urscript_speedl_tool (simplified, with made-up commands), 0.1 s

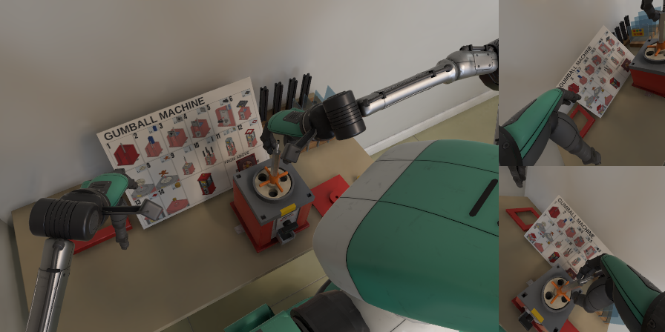R 71 614 445, 0 100 0, -69 0 72, 24, tips 15 27 124, 23 67 125, 7 66 125, -10 41 63, -22 40 56. L -227 609 300, -1 100 0, 9 0 -100, 96, tips 15 16 121, 21 -108 123, 4 -110 123, -13 -111 119, -28 -108 100. Base. Camera 925, 1 83 56, 100 -1 0

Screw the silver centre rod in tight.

right: speedl(in_tool([0.006, -0.001, 0.005, 0.00, 0.02, -1.88]), a=5)
right: rq_move(191)
right: set_thumb([0.000, 0.000, 0.000])
right: set_index([0.000, 0.000, 0.000])
right: set_middle([0.000, 0.000, 0.000])
right: set_ring([0.000, -0.007, 0.014])
right: set_little([-0.003, 0.004, 0.011])
left: speedl(in_tool([0.000, 0.000, 0.000, 0.00, 0.00, 0.00]), a=5)
left: rq_move(0)
left: set_thumb([0.000, 0.000, 0.000])
left: set_index([0.000, 0.000, 0.000])
left: set_middle([0.000, 0.000, 0.000])
left: set_ring([0.000, 0.000, 0.000])
left: set_little([0.000, 0.000, 0.000])
set_base([0.000, 0.000, 0.00])
